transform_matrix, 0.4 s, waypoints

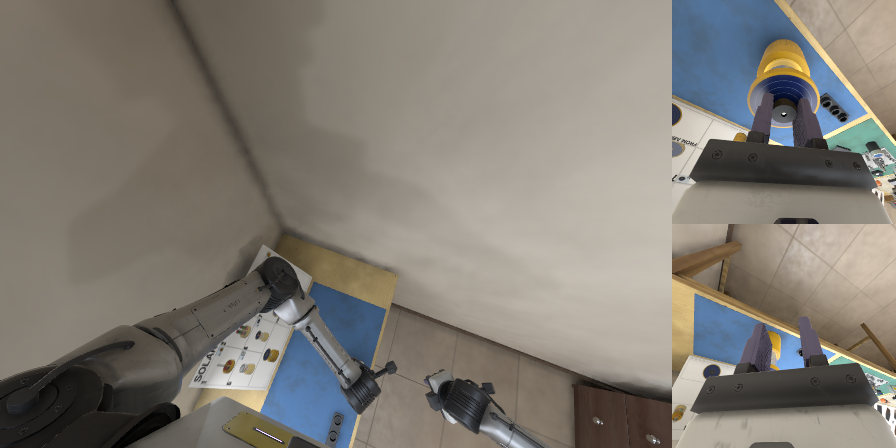R 188 -285 209, -1 1 -100, -76 -65 0, 36. L 129 -74 157, -1 0 -100, -85 -52 1, 27. Base. Camera 216 21 1014, 39 15 -91, 35 -94 0
right matrix: 0.652 -0.758 -0.007 0.188 -0.758 -0.652 0.007 -0.285 -0.010 0.001 -1.000 0.209; gripper: 0.036
left matrix: 0.520 -0.854 -0.006 0.129 -0.854 -0.520 -0.002 -0.074 -0.001 0.006 -1.000 0.157; gripper: 0.027
base: 0.000 0.000 0.000

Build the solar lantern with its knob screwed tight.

left matrix: 0.405 -0.914 -0.006 0.128 -0.915 -0.405 -0.001 -0.073 -0.001 0.006 -1.000 0.155; gripper: 0.046
